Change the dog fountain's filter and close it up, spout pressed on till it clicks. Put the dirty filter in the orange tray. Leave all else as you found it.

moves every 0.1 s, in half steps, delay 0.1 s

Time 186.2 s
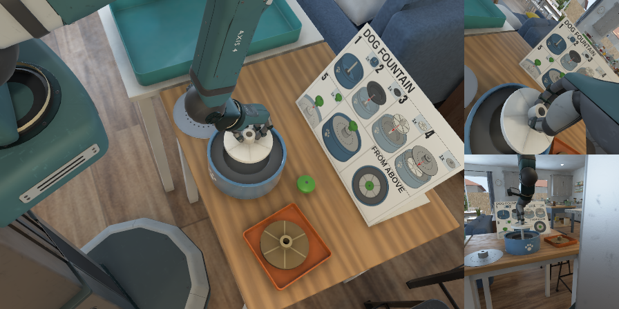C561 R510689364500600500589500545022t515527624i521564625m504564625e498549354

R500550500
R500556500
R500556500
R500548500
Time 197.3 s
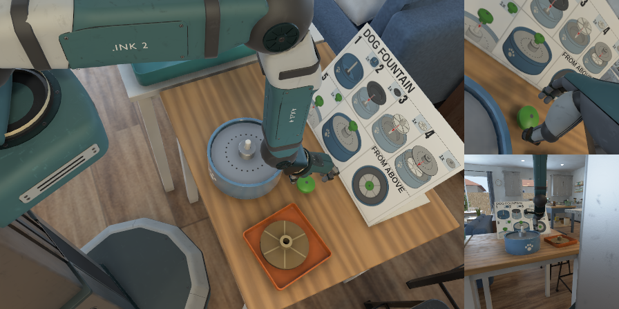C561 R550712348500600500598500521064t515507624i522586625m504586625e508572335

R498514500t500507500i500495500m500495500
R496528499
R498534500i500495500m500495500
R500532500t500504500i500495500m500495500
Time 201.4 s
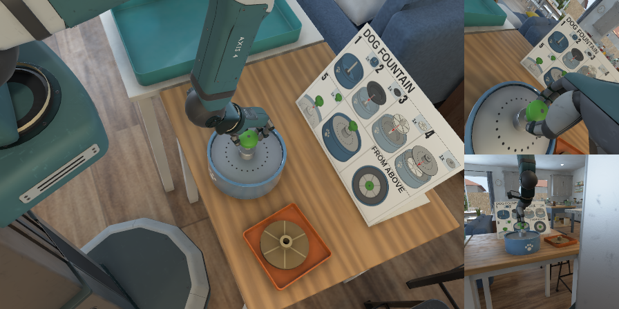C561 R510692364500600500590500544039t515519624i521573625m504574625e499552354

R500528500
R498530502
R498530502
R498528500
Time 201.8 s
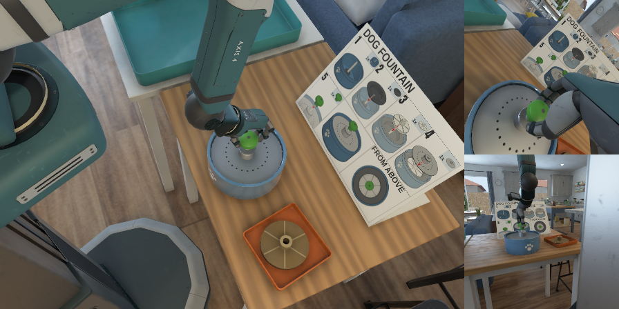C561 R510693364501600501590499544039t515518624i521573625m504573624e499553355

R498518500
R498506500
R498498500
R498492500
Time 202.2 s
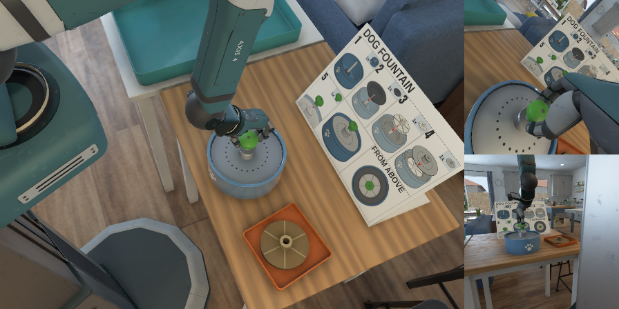C561 R510692364500600500590500544039t515518624i521573625m504573625e499552354

R498492502
R498492502
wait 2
R498496500t501516497i500489498m500494499
R498498500t501500500i500499500m500499500
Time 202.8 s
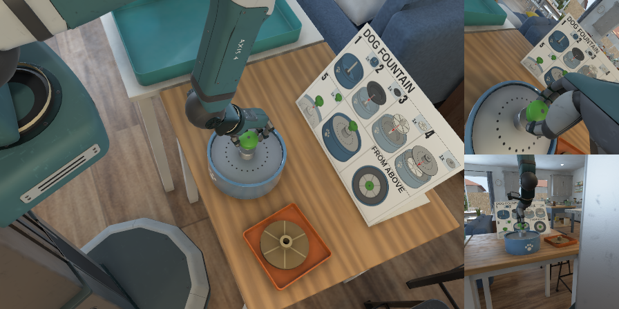C561 R510692364500600500590500544040t515519624i521573626m503574625e499552354

Rt500498500i500502500m500502500
R498496502t500496500i500504500m500504500
R498494500t500490500i500510500m500510500
R500490500t500481499i500521499m501521499
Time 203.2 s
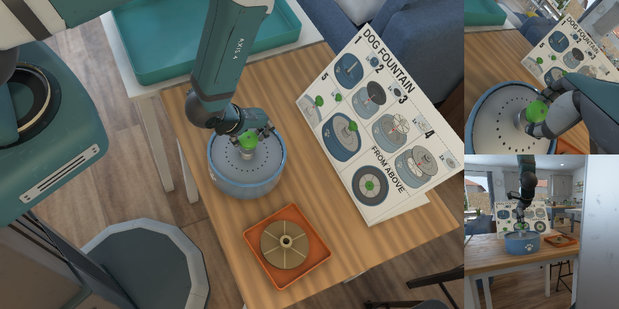C561 R510691364500600500590500544051t515513625i521579626m503579626e499551354

R500476500t500485499i500516499m501516499
R502458500t500492500m501508500
R500432500i500501500m500501500
R500412500
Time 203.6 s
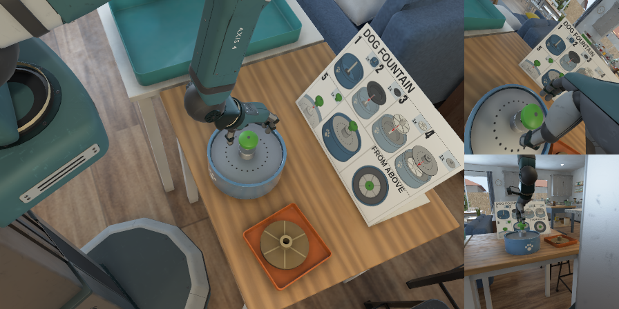C561 R510683364500600500590500544081t515499624i521595625m504595625e496542353

R500402502
R500406502
R500428500
R500454500
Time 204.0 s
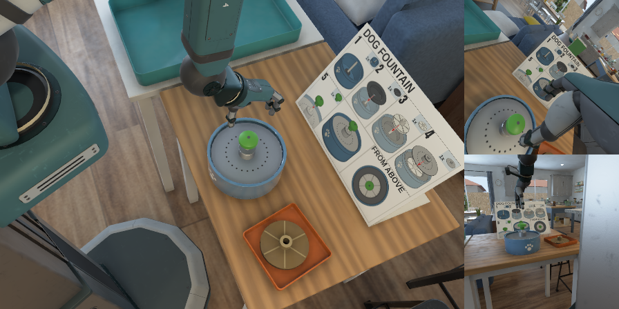C561 R510664364500600500590500544080t515499625i521594625m504594625e488523349

R500478500
hold
hold
hold
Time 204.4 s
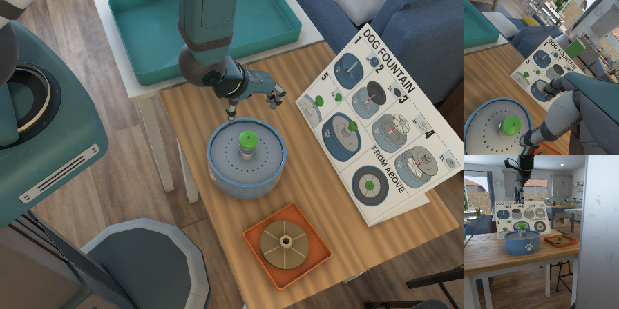C561 R510661364500600500590500544080t515499625i521594625m504594625e486520348

hold
hold
hold
hold
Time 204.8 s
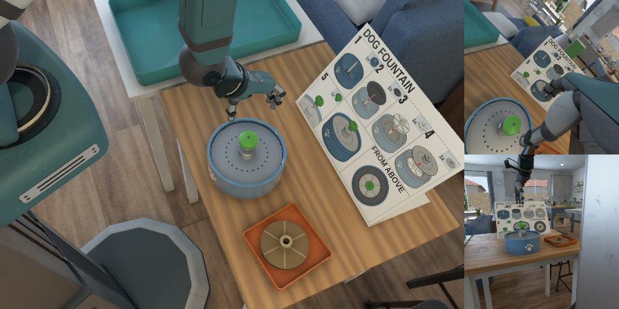C561 R510661364500600500590500544080t515499625i521594625m504594625e486520348

hold
hold
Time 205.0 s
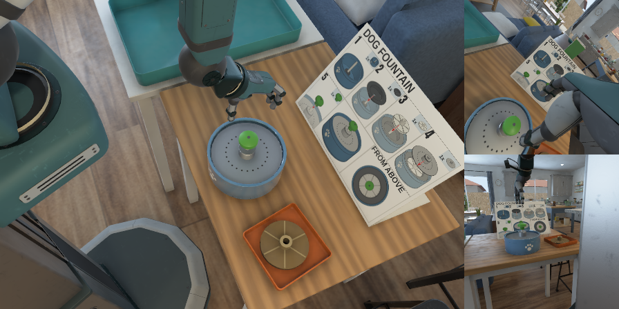C561 R510661364500600500590500544080t515499625i521594625m504594625e486520348

hold
hold
hold
hold
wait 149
done
